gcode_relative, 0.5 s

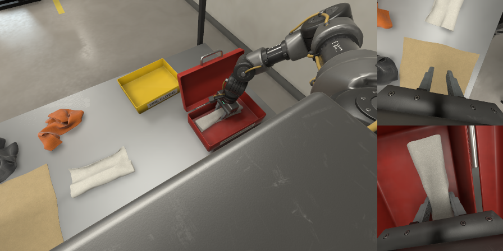R 425 -409 23, 7 14 -99, 100 -1 7, 42. L 438 456 174, 1 -14 -99, -100 0 -1, 31. Base. Head -31 61. Camera 105 -34 742, 42 -25 -87, -52 -86 0

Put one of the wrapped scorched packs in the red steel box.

T1 G91 G1 X0.2 Y-0.2 Z-0.3 A-0.2 B0.0 C0.1 S56.2
